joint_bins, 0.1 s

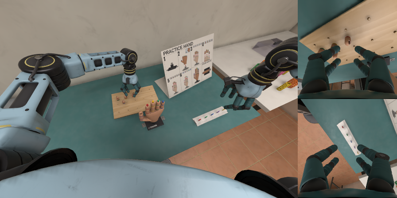R joints 116 79 -107 122 -82 94 -135, 390 -318 201, 0 0 -100, 100 -4 0, 45, tips 19 -31 131, 19 31 131, -19 31 131, -19 -31 131. L joints 89 28 -104 74 -76 88 -50, 488 155 67, -30 2 -95, -7 -100 0, 33, tips 18 25 131, 19 -25 131, -19 -25 131, -19 25 131. Torso joints 659. Base. Camera 124 6 566, 55 6 -83, 10 -99 0

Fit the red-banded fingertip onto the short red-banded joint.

128 128 128 128 128 128 128 104 128 128 128 128 128 128 128 128 128 128 128 128 126 128 127 128 127 126 128 76 128 128 128 128 128 128 128 128 128 128 128 128 128 128 128 128
